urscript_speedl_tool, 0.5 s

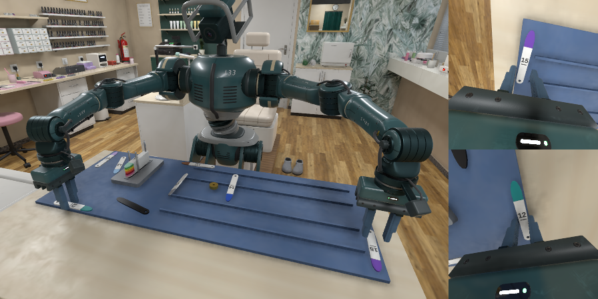R -417 421 560, 0 100 0, -28 0 -96, 21. L 329 396 420, 1 100 1, -94 0 34, 30. Base. Camera 442, 0 43 90, 100 0 0

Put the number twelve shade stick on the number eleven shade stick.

speedl(in_tool([0.001, -0.001, -0.037, 0.00, 0.00, -0.03]), a=5) # right
rq_move(255) # right
speedl(in_tool([0.000, 0.000, 0.000, 0.00, 0.00, 0.00]), a=5) # left
rq_move(186) # left
set_base([0.000, 0.000, 0.000])
